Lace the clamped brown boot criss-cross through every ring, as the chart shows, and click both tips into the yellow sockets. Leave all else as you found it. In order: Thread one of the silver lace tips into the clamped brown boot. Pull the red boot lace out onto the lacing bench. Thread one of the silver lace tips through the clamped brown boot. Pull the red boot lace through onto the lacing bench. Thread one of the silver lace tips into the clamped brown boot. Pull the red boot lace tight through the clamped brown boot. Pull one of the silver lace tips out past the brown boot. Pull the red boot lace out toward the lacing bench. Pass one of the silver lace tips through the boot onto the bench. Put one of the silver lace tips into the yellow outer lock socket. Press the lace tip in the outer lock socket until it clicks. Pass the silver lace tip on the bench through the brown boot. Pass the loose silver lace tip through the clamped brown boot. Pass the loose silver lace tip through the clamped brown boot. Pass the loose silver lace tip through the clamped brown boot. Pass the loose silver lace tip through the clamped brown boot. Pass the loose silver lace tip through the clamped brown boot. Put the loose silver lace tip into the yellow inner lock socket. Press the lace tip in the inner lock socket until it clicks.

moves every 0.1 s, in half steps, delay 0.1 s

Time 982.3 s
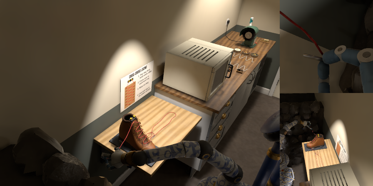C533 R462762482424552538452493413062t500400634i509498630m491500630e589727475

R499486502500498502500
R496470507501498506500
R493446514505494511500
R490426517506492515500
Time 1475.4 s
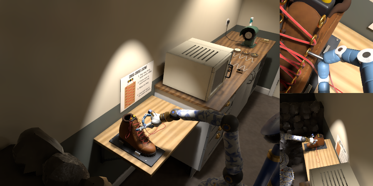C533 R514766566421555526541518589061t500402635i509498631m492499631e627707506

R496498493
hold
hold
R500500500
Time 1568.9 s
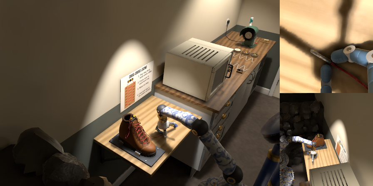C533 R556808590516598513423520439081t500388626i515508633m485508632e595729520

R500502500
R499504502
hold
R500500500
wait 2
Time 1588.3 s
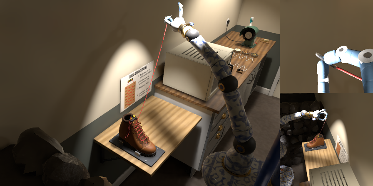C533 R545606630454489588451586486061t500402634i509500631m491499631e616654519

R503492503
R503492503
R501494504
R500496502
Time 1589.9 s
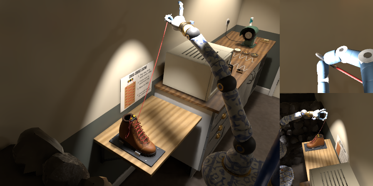C533 R546604631454488588451586486061t500402634i509500631m491499631e616655522

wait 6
R502502501498500500500
R503510505496502499500
R506522509491504498500
R510544518485510495500
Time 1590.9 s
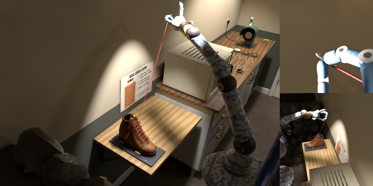C533 R546605632454490588451586485061t500402634i509500631m491499631e616655522

R517564529478514495500
R521578536474518494500
R521584538472520492500
R521586536473522492500
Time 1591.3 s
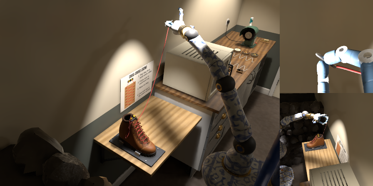C533 R549617637462504593452585477061t500402634i509500631m491499631e614657523

R518588535474524494500
R517588531476522493500
R514590525478518493500
R511588520478514493500
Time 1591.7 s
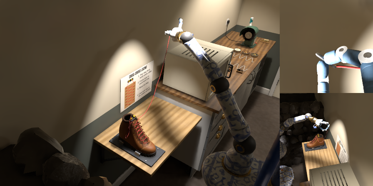C533 R554636645477523595452582469061t500402634i509500631m491499631e609662528

R508588515478512495500
R505588511478508495500
R503588505478506495500
R503586503478506495500
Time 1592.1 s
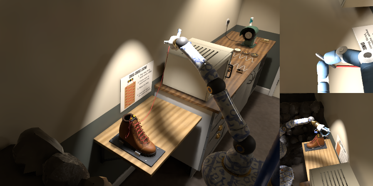C533 R555655648486538592453579460061t500402634i509500631m491499631e607665531

R501588506480506494500
R502588508481504496500
R503580505481504496500
R503560503485504497500
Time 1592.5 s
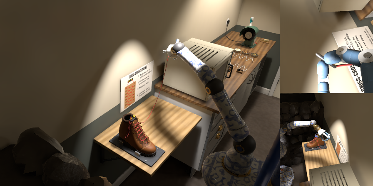C533 R556674649491551586454574451061t500402634i509500631m491499631e605668532

R500538502491502498500
R500518500496502499500
hold
hold
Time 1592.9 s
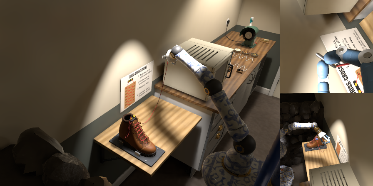C533 R556683650494557582454571447061t500402634i509500631m491499631e604670534

hold
hold
hold
hold
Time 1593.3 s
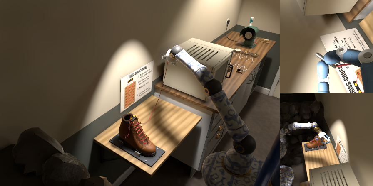C533 R556684650494557582454571447061t500402634i509500631m491499631e604670535

R500502500
R500508500e495508497
R500516500e495520497
R500528498e498530499
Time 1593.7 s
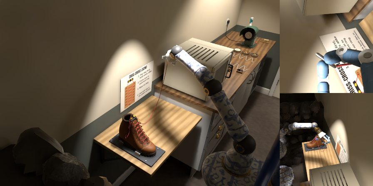C533 R556684650494557582454571447061t500402634i509500631m491499631e604670534

R502536500e500538500
R502544500e500542500
R500552500e500542498
R500554500e499540496
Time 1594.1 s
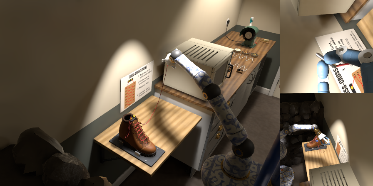C533 R556692650494557582454571447061t500402634i509500631m491499631e604678534

R500548498e500542498
R500546498e500544500
R500544500e500546500
R500544500e500544500
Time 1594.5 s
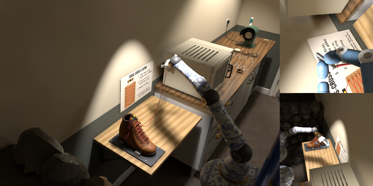C533 R556702650494557582454571447061t500402634i509500631m491499631e604687533

R500542500e500544502
R500542500e500544500
R500540500e500544500
R500542500e500544500
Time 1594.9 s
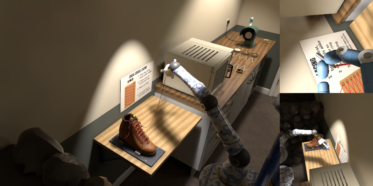C533 R556712650494557582454571447061t500402634i509500631m491499631e604696533

R502542500e500544502
R500544500e500546500
R500544500e500546500
R500546500e500544500
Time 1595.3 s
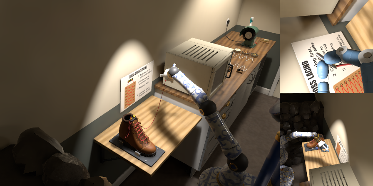C533 R556721650494557582454571447061t500402634i509500631m491499631e604705533

R500544500e500544500
R500542500e500544500
R500542500e500544500
R500544500e500544500
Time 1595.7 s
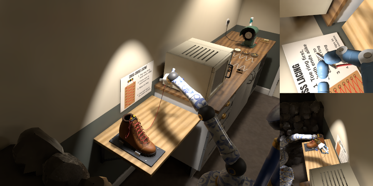C533 R556730650494557582454571447061t500402634i509500631m491499631e604714533

R500542500e500544500
R500540500e500544500
R502538500e500544502
R500532500e501548504
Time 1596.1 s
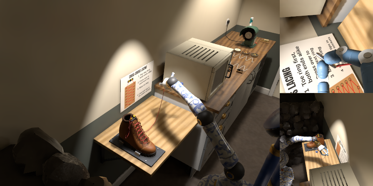C533 R556739650494557582454571447061t500402634i509500631m491499631e604723533

R500522500e499538504
R500512500e500520502
hold
hold
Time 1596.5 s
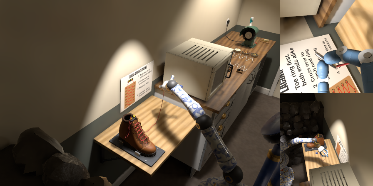C533 R556744650494557582454571447061t500402634i509500631m491499631e604731534

R500502500
hold
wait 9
R499500494497502507500
R499502486493506516500
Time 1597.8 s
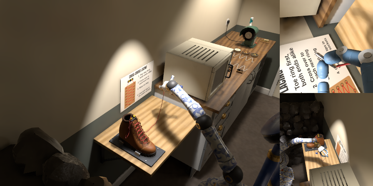C533 R556744650494557582454571447061t500402634i509500631m491499631e604731534

R498504472487514532500
R495506460480522548500
R492510447473530562500
R491512436465536572500
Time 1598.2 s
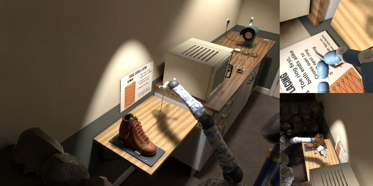C533 R555745645489562577435554447061t500402634i509500631m491499631e606726531

R490514432460542575500
R490514432456544576500
R490514430453546573500
R492512430450546569500
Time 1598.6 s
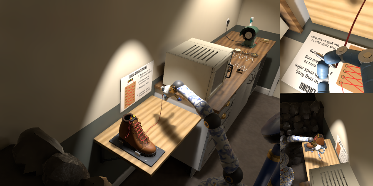C533 R553748631473572564407499463061t500402634i509500631m491499631e612718523

R490514430446548566500
R488516431443548563500
R485514434440548559500
R479512437439550557500
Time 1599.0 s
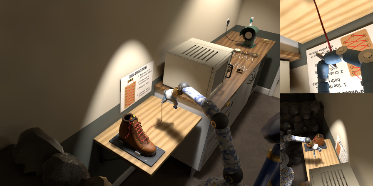C533 R550751616457576548415448506061t500402634i509500631m491499631e619712517

R468508444439550555500
R459506448439550555500
R450504452436550552500
R446502453434548550500
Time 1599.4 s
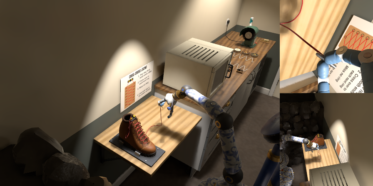C533 R544753603441573533452435558061t500402634i509500631m491499631e623710513

R444502455433546548500
R447504457431546547500
R447504457430542543500
R449504456431536539500
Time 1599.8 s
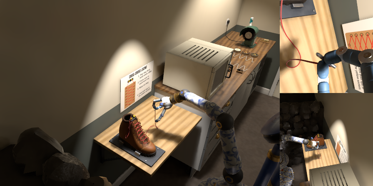C533 R532753593426564523498464593061t500402634i509500631m491499631e623709512

R454504459440530533500
R459504464452522523500
R461504464469514516500e488500491
R461504466483506508500
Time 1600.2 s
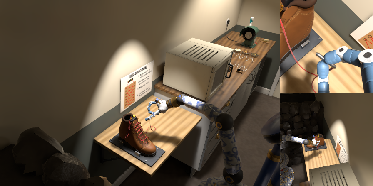C533 R522754584417554514523509597061t500402634i509500631m491499631e622709511

R463504465495502503500
R466504467499500502500
R470504470
R477502479
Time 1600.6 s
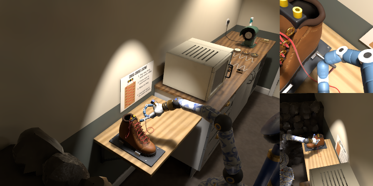C533 R514755577415552513525518595061t500402634i509500631m491499631e620709509

R487502489
hold
hold
hold
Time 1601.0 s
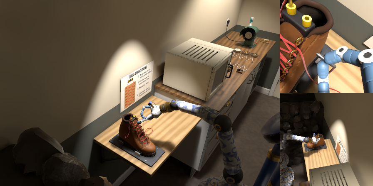C533 R511756574415551513525518595061t500402634i509500631m491499631e619710508

hold
hold
hold
hold
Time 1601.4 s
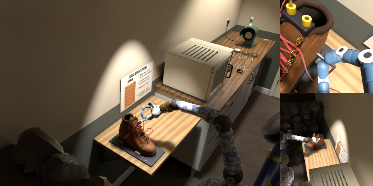C533 R511756574415551513525518595061t500402634i509500631m491499631e619710508

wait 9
R502498501
R510496508
R520494516
R533494527501500498500
R543494535505498497500
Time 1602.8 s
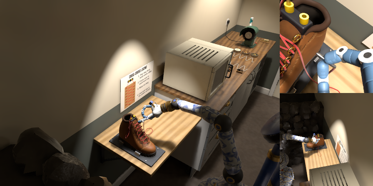C533 R513755576415551513525518595061t500402634i509500631m491499631e620709509

R546498541516494490500
R544504541528488481500
R543510541545478471500
R543514545559472462500
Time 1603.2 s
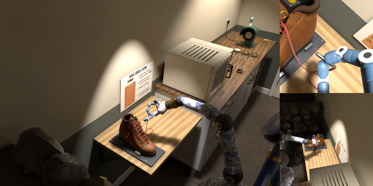C533 R522755584418556515522505597061t500402634i509500631m491499631e622709510

R547518551565464454500
R549518552568460447500
R552524556563456442500
R552534556554454440500
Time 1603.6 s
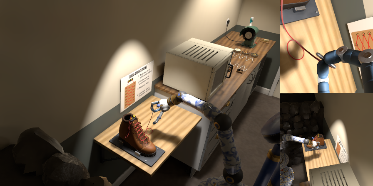C533 R532759594433570525492459591061t500402634i509500631m491499631e620710512

R546552555533456441500
R538568551513462442500
R528582543496470446500
R523588538487478452500
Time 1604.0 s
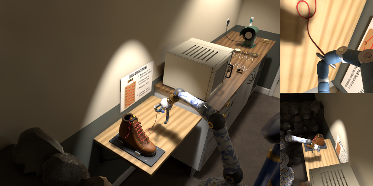C533 R542769605456586528446450568061t500402634i509500631m491499631e613716520

R522590532480482457500
R522588526476484460500
R527578512478488466500
R530564497482494474500
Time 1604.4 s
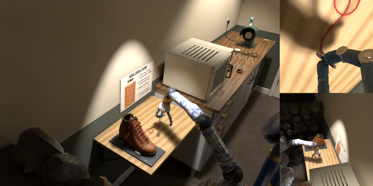C533 R548788612483598511424480562061t500402634i509500631m491499631e602734537

R534554486485498479500
R535550484485500481500
R533540482488500484500
R528528481491500488500
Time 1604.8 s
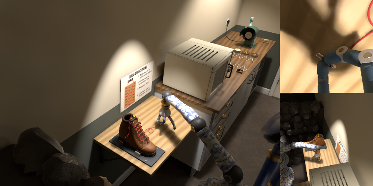C533 R555800610500600499421501561061t500402634i509500631m491499631e599743542

R525520482494500491500
R523516484497500495500
R521512485499500496500
R517508486
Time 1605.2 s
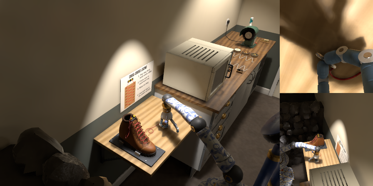C533 R561806606507600494421509561061t500402634i509500631m491499631e599741540

R508504492498500499500
hold
hold
hold
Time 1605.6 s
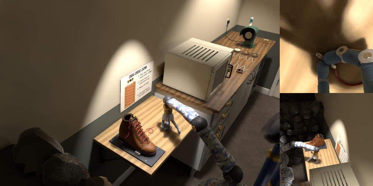C533 R563807604508599493421510561061t500402634i509500631m491499631e599739539

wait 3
R502500500
hold
R500502500
hold
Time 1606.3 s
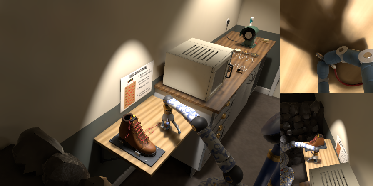C533 R563807604508599493421510561061t500402634i509500631m491499631e599738539

R500504500
hold
hold
hold
